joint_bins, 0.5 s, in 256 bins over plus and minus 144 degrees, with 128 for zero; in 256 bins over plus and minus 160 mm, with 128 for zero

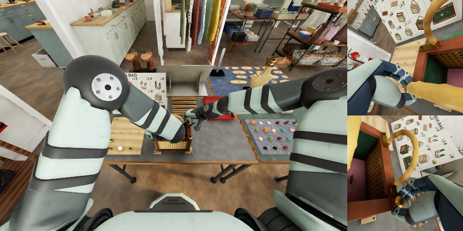R joints 128 22 30 110 10 4 -49, 516 -92 147, 0 0 -100, 75 66 -1, 19, tips 13 26 104, 20 57 105, 5 57 105, -8 34 55. L joints 134 -14 44 118 62 -11 75, 425 91 148, 0 0 -100, -63 -78 0, 17, tips 13 -26 104, 20 -55 105, 5 -56 106, -9 -34 55. Torso joints 744. Base. Head 0 50. Camera 132 -4 680, 63 0 -77, 0 -100 0

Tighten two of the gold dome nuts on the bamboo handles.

129 117 135 131 153 139 173 0 129 137 125 127 126 127 128 123 126 128 128 127 131 136 124 140 117 153 100 0 128 120 125 127 133 127 127 133 126 128 128 126 128 128 128 128 128 128
